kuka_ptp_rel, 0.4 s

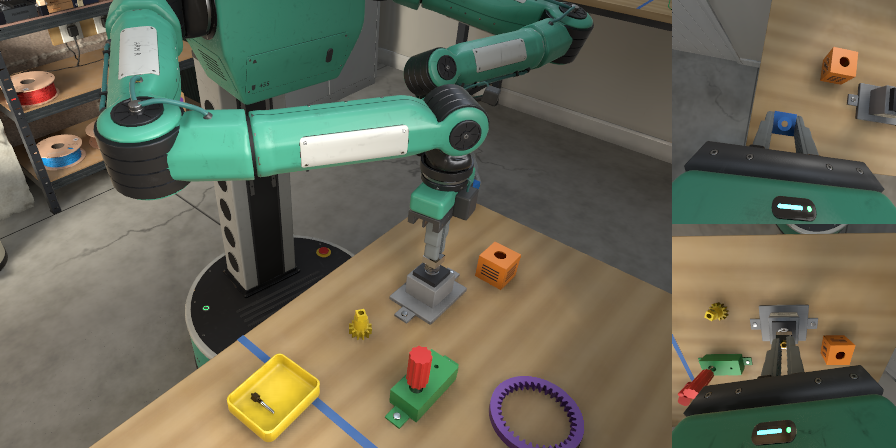R joints 84 25 -86 91 -96 91 -134, 614 -75 100, 0 0 -100, -34 94 0, 9. L joints 73 36 -87 128 -135 99 99, 506 117 77, 49 9 -86, 18 -98 0, 29. Torso joints 604. Base. Camera 1026 -559 630, -63 47 -62, 59 81 0

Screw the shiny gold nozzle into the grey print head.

R: PTP_REL {A1 -1.12, A2 0.05, A3 1.51, A4 0.32, A5 -1.24, A6 0.83, A7 41.84}
R: GRIP(6.0)
L: GRIP(19.4)
